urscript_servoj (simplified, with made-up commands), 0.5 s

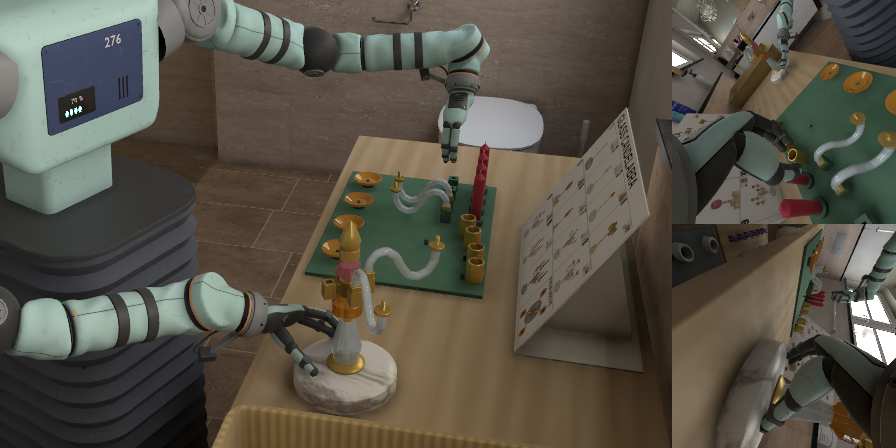R joints 40 29 -68 94 4 -27 -4, 469 35 36, 80 14 -59, -11 99 8, 79, tips 3 -6 103, 13 87 104, 3 85 105. L joints 19 63 12 57 132 -120 -52, 396 573 145, 4 0 -100, -39 92 -1, 26, tips 13 -20 104, 20 -59 105, 6 -58 105. Torso joints 290. Base. Camera 1036 -834 818, -47 74 -48, 84 55 2
right: servoj([0.6932, 0.5067, -1.1950, 1.6391, 0.0672, -0.4655, -0.0773])
right: rq_move(4)
right: set_thumb([0.003, -0.006, 0.103])
right: set_index([0.013, 0.087, 0.104])
right: set_middle([0.003, 0.085, 0.105])
left: servoj([0.3294, 1.0978, 0.2123, 0.9908, 2.3099, -2.0887, -0.9043])
left: rq_move(173)
left: set_thumb([0.013, -0.020, 0.104])
left: set_index([0.020, -0.059, 0.105])
left: set_middle([0.006, -0.058, 0.105])
set_torso([0.290])
set_base([0.000, 0.000, 0.0000])

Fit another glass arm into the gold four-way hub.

right: servoj([0.6954, 0.5024, -1.2012, 1.6200, 0.0690, -0.4561, -0.0784])
right: rq_move(7)
right: set_thumb([0.013, -0.006, 0.105])
right: set_index([0.018, 0.085, 0.105])
right: set_middle([0.003, 0.084, 0.105])
left: servoj([0.3910, 1.0737, 0.2040, 0.7673, 2.2456, -2.1291, -1.0925])
left: rq_move(172)
left: set_thumb([0.013, -0.019, 0.104])
left: set_index([0.020, -0.058, 0.105])
left: set_middle([0.006, -0.059, 0.105])
set_base([0.000, 0.000, -0.0002])
